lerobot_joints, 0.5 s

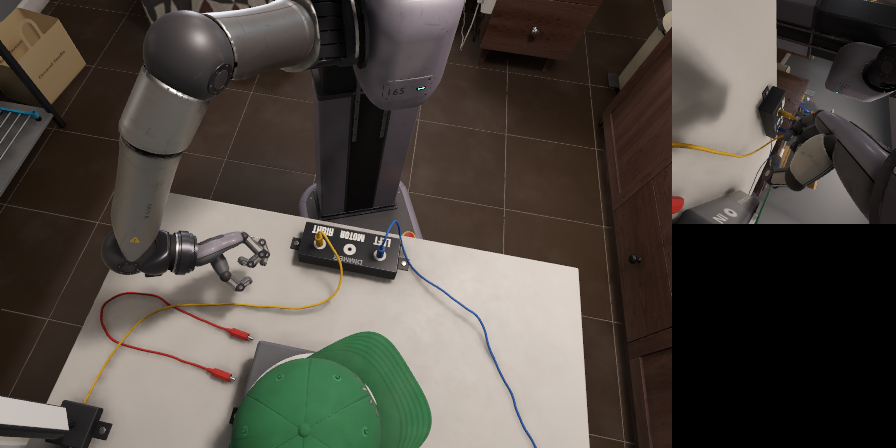R joints 133 30 -37 96 -135 91 -50, 374 -302 76, 56 58 -58, -71 71 3, 15, tips 14 20 90, 14 58 91, 5 37 62, -8 34 55. Torso joints 728. Base. Camera 652 -241 755, -45 10 -89, 19 98 2
{"j1.pos": 132.8, "j2.pos": 30.3, "j3.pos": -37.0, "j4.pos": 96.0, "j5.pos": -134.9, "j6.pos": 91.3, "j7.pos": -50.0, "grip.pos": 19, "thumb_x.pos": 14.4, "thumb_y.pos": 20.0, "thumb_z.pos": 90.4, "index_x.pos": 14.1, "index_y.pos": 58.3, "index_z.pos": 91.3, "middle_x.pos": 5.4, "middle_y.pos": 36.7, "middle_z.pos": 62.2, "ring_x.pos": -8.1, "ring_y.pos": 34.1, "ring_z.pos": 55.4, "t1.pos": 728.2, "forward.pos": 0.0, "left.pos": 0.0, "turn_left.pos": 0.0}

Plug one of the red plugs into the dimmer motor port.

{"j1.pos": 107.8, "j2.pos": 30.7, "j3.pos": -28.3, "j4.pos": 54.7, "j5.pos": -140.6, "j6.pos": 103.5, "j7.pos": -38.4, "grip.pos": 19, "thumb_x.pos": 14.6, "thumb_y.pos": 19.5, "thumb_z.pos": 90.1, "index_x.pos": 14.2, "index_y.pos": 58.2, "index_z.pos": 91.3, "middle_x.pos": 5.4, "middle_y.pos": 37.0, "middle_z.pos": 62.2, "ring_x.pos": -8.1, "ring_y.pos": 34.2, "ring_z.pos": 55.4, "t1.pos": 728.2, "forward.pos": -0.1, "left.pos": 0.1, "turn_left.pos": 0.0}
